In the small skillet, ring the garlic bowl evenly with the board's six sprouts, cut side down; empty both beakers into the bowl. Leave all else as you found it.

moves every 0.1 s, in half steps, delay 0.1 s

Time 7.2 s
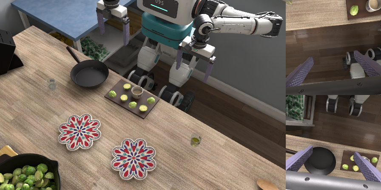C551 R469696494500600500583500444128e433640559 L559713454500600500417500556128e631656471

hold
B505500504
B517500515
B532501528
B545502539
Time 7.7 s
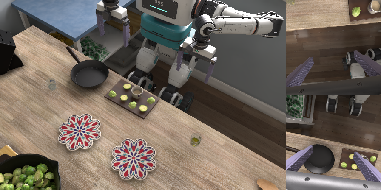C551 R469696488500600500585500447128e432640554 L560712451500600499415500553128e631656470

R500502496 L501502497 B553502545
B553502546
B548502541
B537501532
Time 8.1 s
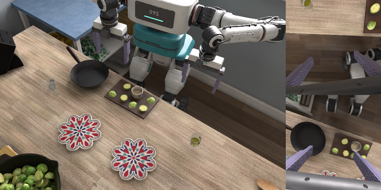C551 R470696459500600500591500459128e425640521 L565713434500600500409500541128e633657464

B522500519
R499498504
L498498502
hold
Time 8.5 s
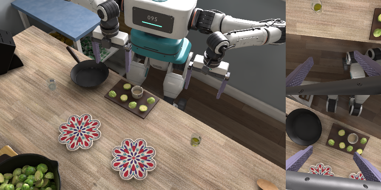C551 R471696449500600501593500463128e423640504 L568713428500600500407500537128e635657461

hold
L500500500
hold
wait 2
R510510500500496500460 L516504497500492500460
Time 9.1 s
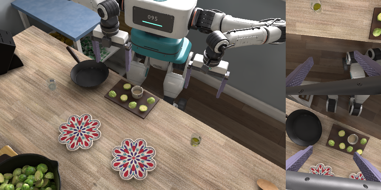C551 R471696449500600500593500463128e423640505 L567713429500600500407500537128e634656461

R524524497500492500460 L536506495500480500460
R548546494500488500460 L564512491500466500460
R564562491500482500500 L580514490500458500500
R574574491500478500460 L569512490500464500460
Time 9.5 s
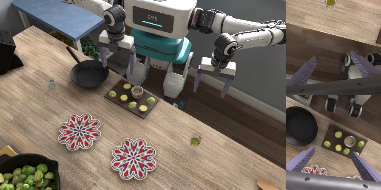C551 R479703448500600500595500470105e425642502 L577714427500600500402500519096e639661464

R578578490500478500474 L546508495500474500460
R570580492498480500500e543528459 L522504498500486498460
R558578492498484498500e534526469 L506502499500496498460
R534562497500490498500 L500500500
